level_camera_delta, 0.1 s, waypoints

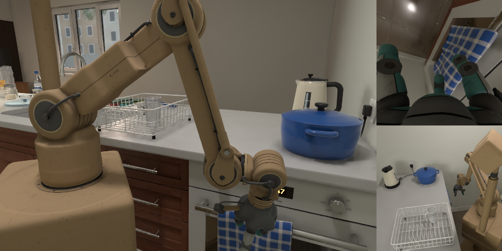R 171 442 574, -5 95 30, 43 -25 86, 78, tips 0 -85 117, 34 19 127, -21 12 120. Camera 1156, 0 25 97, 100 0 0

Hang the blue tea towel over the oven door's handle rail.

R495427487499500500496t500500500i495497499m499501501
